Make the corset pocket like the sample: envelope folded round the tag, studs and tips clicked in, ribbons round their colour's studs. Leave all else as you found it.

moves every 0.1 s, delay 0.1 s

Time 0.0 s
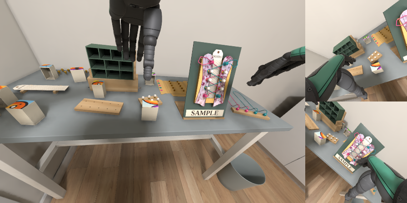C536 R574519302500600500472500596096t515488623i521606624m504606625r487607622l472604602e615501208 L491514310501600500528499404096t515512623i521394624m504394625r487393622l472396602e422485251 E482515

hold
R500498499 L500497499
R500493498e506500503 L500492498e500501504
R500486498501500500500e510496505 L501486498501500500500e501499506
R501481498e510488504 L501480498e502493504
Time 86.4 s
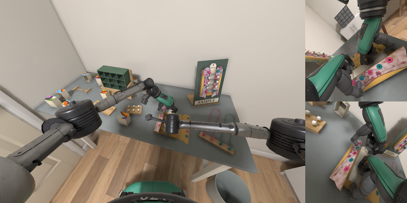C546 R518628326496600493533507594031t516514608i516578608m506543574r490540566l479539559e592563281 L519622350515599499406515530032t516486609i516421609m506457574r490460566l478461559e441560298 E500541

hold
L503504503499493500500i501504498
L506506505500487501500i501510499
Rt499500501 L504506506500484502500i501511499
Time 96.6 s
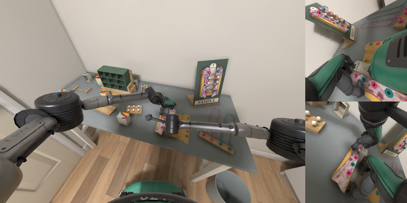C546 R518628326496600494533507594032t515514608i516579608m506543574r490540566l479539559e592563281 L520627355502600504414504450027t519484607i517430607m506456574r490460566l478460559e430554300 E500541

Ll500501501
Lt499499499
hold
Lt499500499
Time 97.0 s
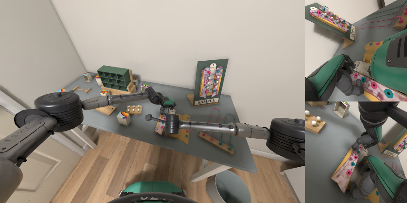C546 R518628326496600494533507594032t515514608i516579608m506543574r490540566l479539559e592563281 L520627355502600504414504450024t518482606i517430607m506456574r490460566l478461560e430554300 E500541

Ri500511506 Lt499500499
Rt500500501
Lt499500500
hold
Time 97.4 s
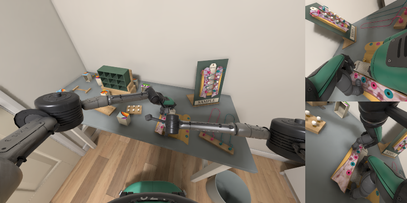C546 R518628326496600494533507594031t515515608i516579608m506543574r490540566l479539559e592563281 L520627355502600504414504450023t517481606i517430607m506456574r490460566l478461560e430554300 E500541

Lt499501500
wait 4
Lt501500500
hold
Rt500499501 L500503502t502501500
L502504502500501500500
L503505502t502500500
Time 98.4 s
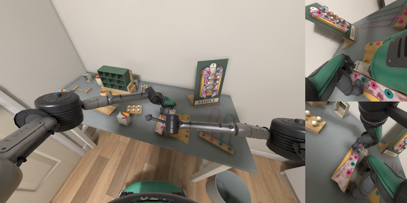C546 R518628326496600494533507594031t516515608i516579608m506543574r490540566l479539559e592563281 L520627355502600505414504450024t517482606i517430607m506456574r490460566l478461560e430554300 E500541

L502506503
L501506502
L501505502
Rt499499501 L500504502
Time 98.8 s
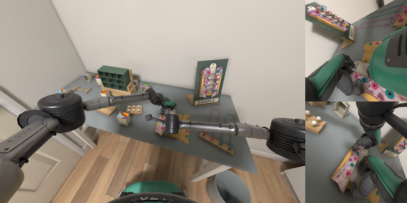C546 R518628326496600494533507594031t516515608i516579608m506543574r490540566l479539559e592563281 L521629355502600505413504450024t519482606i517430607m506456574r490460566l478461560e431555299 E500541

L500504502
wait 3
Rt499498501
hold
hold
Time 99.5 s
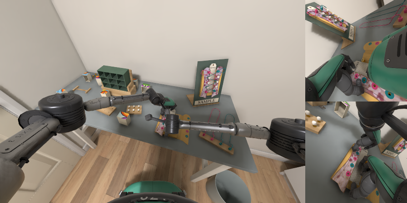C546 R518628326496600494533507594031t515515608i516579608m506543574r490540566l479539559e592563281 L521629355502600505413504450023t519481606i517430607m506456574r490460566l478461560e432555300 E500541

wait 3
Lt500501501
hold
hold
L500503502t499500500
L500501502
L499501503500501500500t498500500
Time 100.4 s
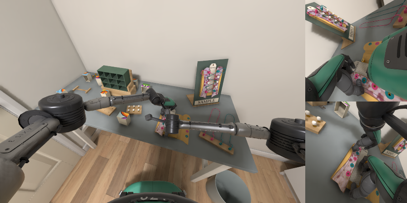C546 R518628326496600494533507594032t515514608i516579608m506543574r490540566l479539559e592563281 L521628355502600505413504450024t518482606i517430607m506456574r490460566l478461560e432555300 E500541

L499500503
hold
hold
L499501503
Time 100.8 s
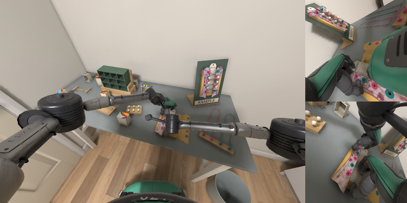C546 R518628326496600494533507594032t515514608i516579608m506543574r490540566l479539559e592563281 L521628355502600505413504451024t517482606i517430607m506456574r490460566l478461560e431555299 E500541

Rt499499500 L498502503
L499503503
L500504502
Ri500511506 L500505502
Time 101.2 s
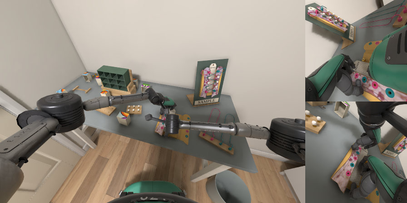C546 R518628326496600494533507594032t515514608i516579608m506543574r490540566l479539559e592563281 L521628355502600505413504451024t517482606i517430607m506456574r490460566l478461560e431555299 E500541

hold
L500504502
hold
hold
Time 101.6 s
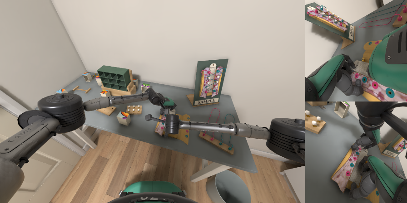C546 R518628326496600494533507594032t515514608i516579608m506543574r490540566l479539559e592563281 L521629355502600505413504451024t517482606i517430607m506456574r490460566l478461560e431555299 E500541

Lt500494500i500505500
L499504502t501489500
Rt500499501 Lt501489500i501505500
Lt501490500i501505500
